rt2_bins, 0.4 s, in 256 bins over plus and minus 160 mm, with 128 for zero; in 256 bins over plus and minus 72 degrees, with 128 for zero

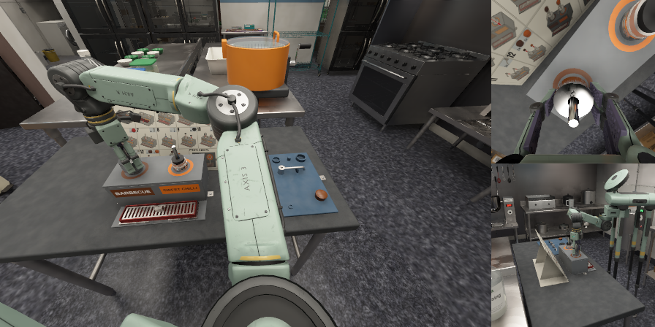R 508 501 960, 0 0 -100, -44 -90 0, 56. Base. Camera 234 25 1335, 69 22 -69, 30 -95 0

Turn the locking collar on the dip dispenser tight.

0 128 128 128 127 128 79 108 128 128 128
